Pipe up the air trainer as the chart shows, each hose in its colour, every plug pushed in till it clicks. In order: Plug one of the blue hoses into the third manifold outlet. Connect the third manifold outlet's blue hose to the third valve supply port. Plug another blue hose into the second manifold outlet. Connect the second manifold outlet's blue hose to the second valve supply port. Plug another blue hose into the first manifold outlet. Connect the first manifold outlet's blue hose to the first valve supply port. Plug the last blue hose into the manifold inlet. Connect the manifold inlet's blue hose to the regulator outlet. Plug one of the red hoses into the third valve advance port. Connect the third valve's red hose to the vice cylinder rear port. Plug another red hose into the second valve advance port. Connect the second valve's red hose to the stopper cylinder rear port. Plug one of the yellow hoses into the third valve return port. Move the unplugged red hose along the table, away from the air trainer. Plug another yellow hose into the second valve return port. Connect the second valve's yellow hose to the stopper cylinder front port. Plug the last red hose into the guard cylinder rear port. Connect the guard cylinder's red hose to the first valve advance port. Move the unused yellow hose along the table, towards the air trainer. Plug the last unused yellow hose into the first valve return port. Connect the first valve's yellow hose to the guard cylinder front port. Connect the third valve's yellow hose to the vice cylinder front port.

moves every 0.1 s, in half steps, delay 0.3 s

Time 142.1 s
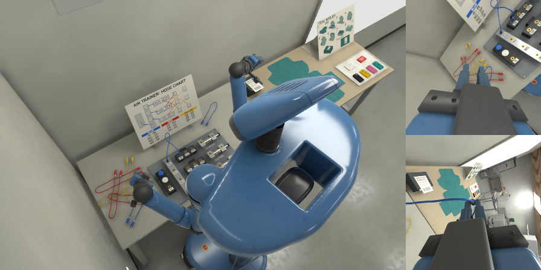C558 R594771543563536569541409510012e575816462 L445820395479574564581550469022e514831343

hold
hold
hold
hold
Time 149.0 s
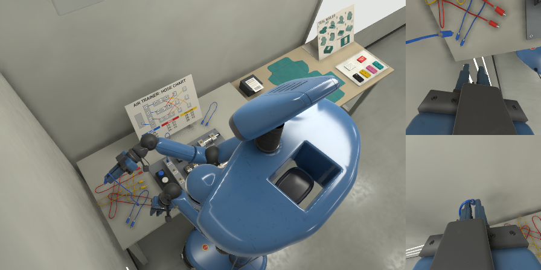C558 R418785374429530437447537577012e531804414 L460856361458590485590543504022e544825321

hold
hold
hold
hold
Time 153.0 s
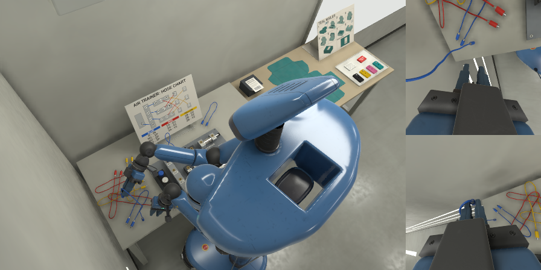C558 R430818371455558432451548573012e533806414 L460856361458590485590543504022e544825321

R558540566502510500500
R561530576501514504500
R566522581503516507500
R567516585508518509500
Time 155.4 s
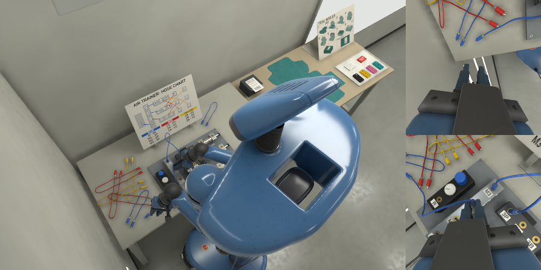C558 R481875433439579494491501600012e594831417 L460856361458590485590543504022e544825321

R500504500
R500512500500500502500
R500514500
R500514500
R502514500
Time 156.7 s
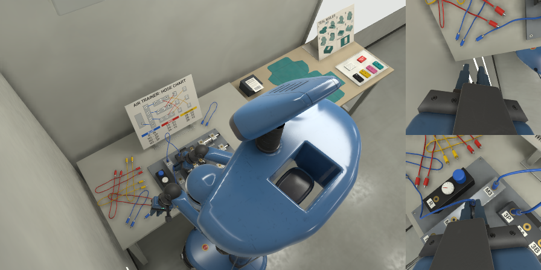C558 R481878433438578494491500600012e595831417 L460856361458590485590543504022e544825321

R504528499
R502516500
R502502500
R502500500
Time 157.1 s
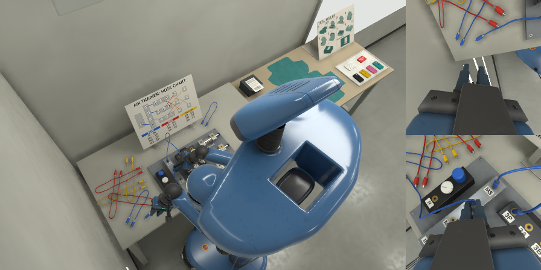C558 R481880433436577494491500600012e595831417 L461855361458590485590543504022e544825321

hold
hold
hold
hold
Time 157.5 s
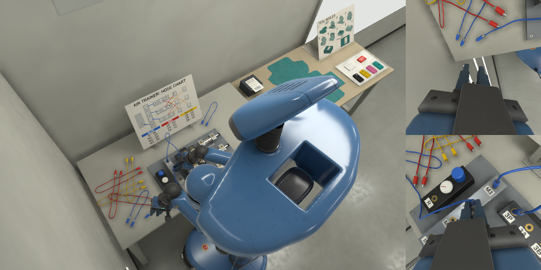C558 R481880433438578494491500600012e595831417 L460856361458590485590543504022e544825321

R500500500500500500510
hold
hold
hold
R500500500
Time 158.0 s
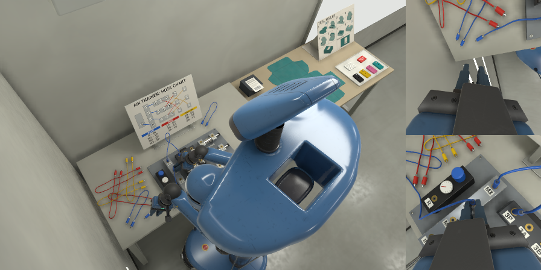C558 R481880433438578494491500600012e595831417 L460856361458590485590543504022e544825321

hold
R504494501 L498502500496502501511
R510486500 L496508503492506500500
R521474502500500492500 L491516506481514496500
R533458504502500479500 L483526509468522494500
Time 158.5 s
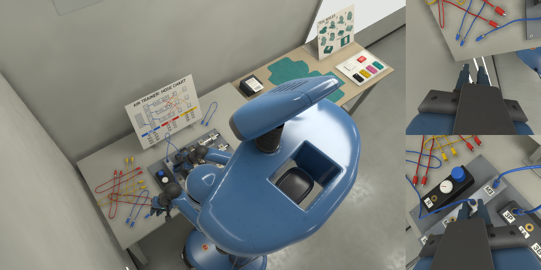C558 R481880433438578494491500600022e595831417 L460856361458590485590543503022e544825321

R540442505503500465500 L478532512460528493500
R540430505505500452500 L474536513453534491500
R538422509503500455500 L470538516451536489500
R536418516499498472500 L470538516449536491500
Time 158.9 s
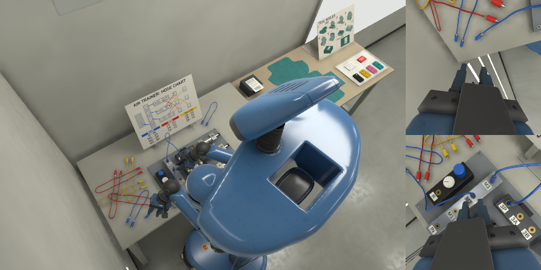C558 R487873434447584495491500600022e596831417 L458860363458587474591539484033e539827323

R541420531491494498500 L472538515451534491500
R548424548483488528500 L474536515456532492500
R560432566482486544500 L480536514464528495500
R570440578489490547500 L490540510475518495500
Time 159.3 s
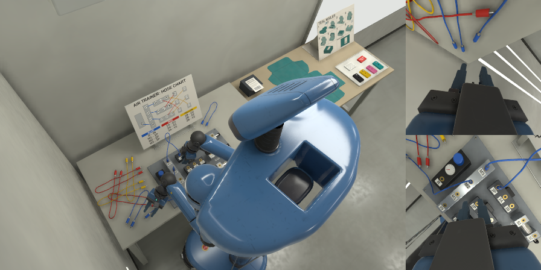C558 R495856436469595495490502599022e585830420 L451869366454576454583519448033e529830329

R573444586502492542500 L493544505487510496500
R572446588517496537500 L496542501
R572448590530498531500 L498534498500502500500
R577450593541498521500 L500520500
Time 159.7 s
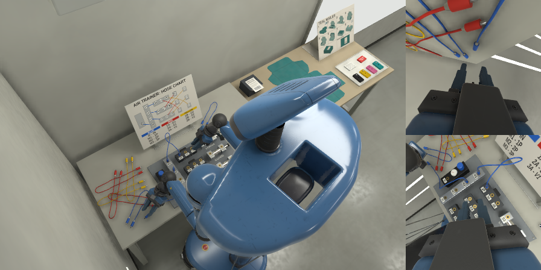C558 R509841452443580482479507598022e596831417 L447878369449566445574500432033e523831335

R579452595550498505500 L500508502
R577456593553498492500
R569462583548498485500 L500500500
R560470568538498485500
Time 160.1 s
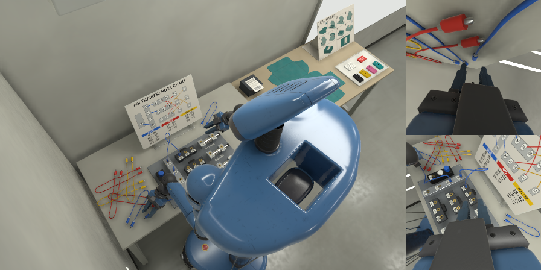C558 R526830471428570499477479595022e599831411 L447884368448566445572500431033e522831336

R547476552524498487500
R531482537511500494500
R521488524
R513492514
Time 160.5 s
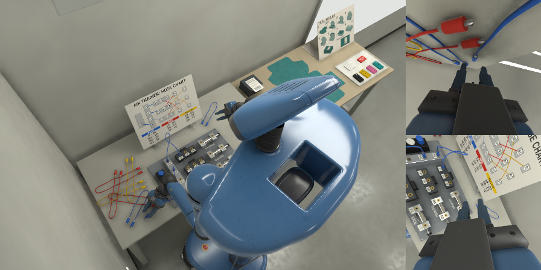C558 R540823488435573520472453584022e596831416 L447884369448566445572500431033e522831336

R507496507
hold
R500498500
hold
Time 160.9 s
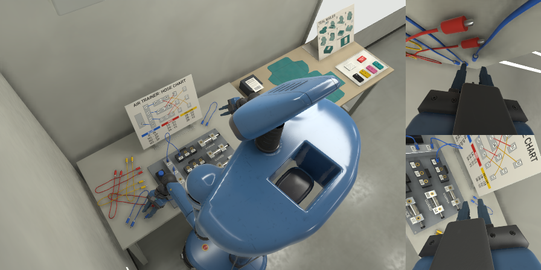C558 R544820492436574522472451582022e595831422 L447884369448566445572500431033e522831336

hold
hold
L500500500498500502491
R500500500 L500504500493500507500
L500508500490500510500
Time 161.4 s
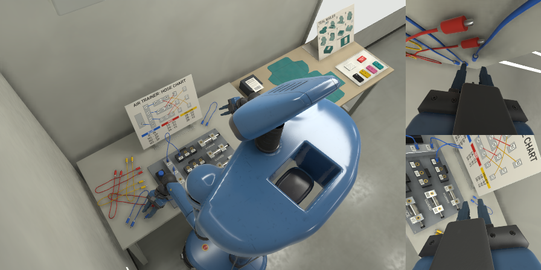C558 R545820492436574522472451582022e595831422 L447884369448566445572500431033e522831336

L500508500489500508500
L500506500489498508500
L500508498491498508500
L500510500
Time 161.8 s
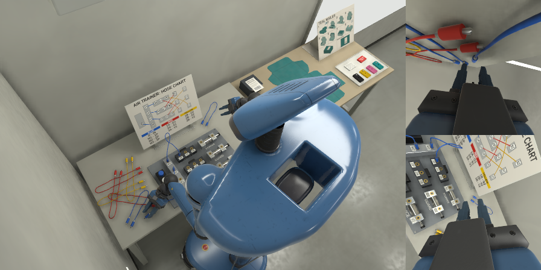C558 R545820492436574522472451582022e595831422 L447885369445560442572500431024e522831337

L500510500
L500510500
L500512500
L500512500
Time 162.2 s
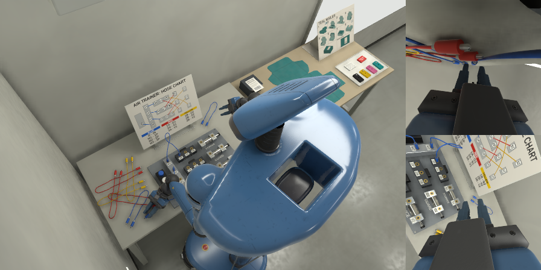C558 R545820492436574522472451582022e595831422 L447887369443554439573500432024e520831339

L502508500
hold
hold
L500500500500500500476
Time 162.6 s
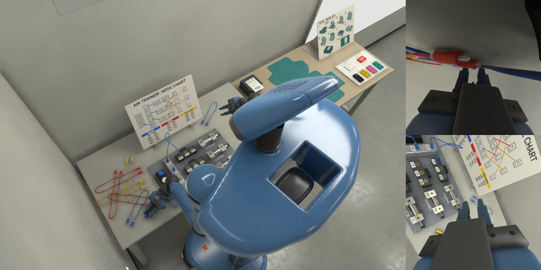C558 R545820492436574522472451582022e595831422 L447890368443554439573500432024e520831340

hold
hold
hold
hold
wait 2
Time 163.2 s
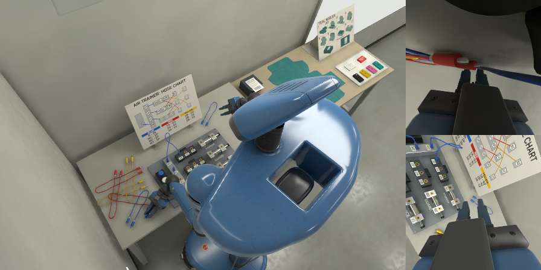C558 R545820492436574522472451582022e595831422 L447890369443554439573500432013e520831340

hold
L500488498
L500472500
L503450504504498499500
L510432510508496498500
L523430526517492495500
